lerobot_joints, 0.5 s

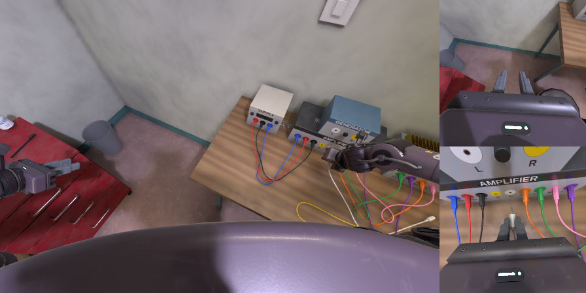R joints 19 90 -56 111 -31 -32 128, 419 -476 854, 43 -25 -87, -51 -86 0, 12. L joints 43 119 -84 119 -4 19 75, 384 454 986, 65 -31 -70, -43 -90 1, 27. Torso joints 780. Base. Camera 122 -4 1476, 53 -3 -85, -6 -100 0
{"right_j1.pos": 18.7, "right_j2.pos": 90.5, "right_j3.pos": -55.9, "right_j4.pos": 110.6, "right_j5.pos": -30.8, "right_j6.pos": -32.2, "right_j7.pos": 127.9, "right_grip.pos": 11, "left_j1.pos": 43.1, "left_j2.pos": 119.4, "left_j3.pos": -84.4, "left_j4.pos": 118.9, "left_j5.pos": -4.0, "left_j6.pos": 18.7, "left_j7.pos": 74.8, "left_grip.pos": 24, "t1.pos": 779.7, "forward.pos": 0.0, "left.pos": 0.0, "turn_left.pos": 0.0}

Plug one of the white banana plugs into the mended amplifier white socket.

{"right_j1.pos": 19.0, "right_j2.pos": 86.5, "right_j3.pos": -55.5, "right_j4.pos": 105.7, "right_j5.pos": -30.6, "right_j6.pos": -31.8, "right_j7.pos": 124.9, "right_grip.pos": 0, "left_j1.pos": 43.1, "left_j2.pos": 119.4, "left_j3.pos": -84.5, "left_j4.pos": 118.9, "left_j5.pos": -4.0, "left_j6.pos": 18.7, "left_j7.pos": 74.8, "left_grip.pos": 24, "t1.pos": 779.7, "forward.pos": 0.2, "left.pos": -0.1, "turn_left.pos": 0.0}
